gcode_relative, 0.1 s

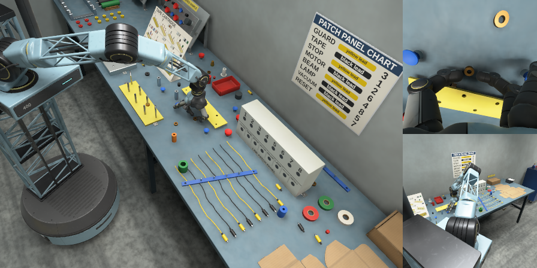R 611 553 16, 0 -1 -100, -99 13 0, 26, tips 0 -26 158, 30 125 157, 0 23 160, -30 125 157. Base. Camera 1233 -432 1228, -33 56 -76, 83 56 6

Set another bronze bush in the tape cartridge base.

G91 G1 X-0.5 Y-0.2 Z-3.0 A0.0 B0.0 C0.0 S25.5
